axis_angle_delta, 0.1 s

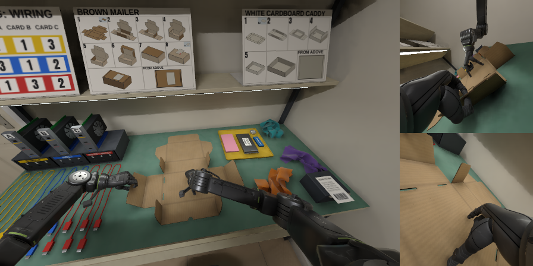R 478 -15 11, 2 1 -100, 96 27 2, 60, tips 12 -11 103, 13 86 104, 5 36 62, -8 34 55, -18 33 50. L 481 238 43, 7 -47 -88, -13 87 -48, 0, tips 15 -31 90, 16 -43 92, 5 -37 54, -8 -34 48, -18 -34 44. Base. Head -8 40. Camera 136 -12 630, 75 -11 -65, -14 -99 0

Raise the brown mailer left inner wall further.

right position: -0.1 0.0 -0.7; rotation: 0.12 -0.95 -0.29 0.9; gripper: 4.5; thumb: 0.5 0.9 0.3; index: 0.0 -0.6 0.2; middle: 0.0 0.0 0.0; ring: 0.0 0.0 0.0; little: 0.0 0.0 0.0
left position: 0.0 -1.1 1.8; rotation: 0.99 0.11 0.00 5.2; thumb: 0.4 -2.1 -1.5; index: 0.5 2.0 -1.8; middle: 0.0 -0.1 -0.2; ring: 0.0 0.0 0.0; little: 0.0 0.0 0.0
base: 0.0 0.0 0.0
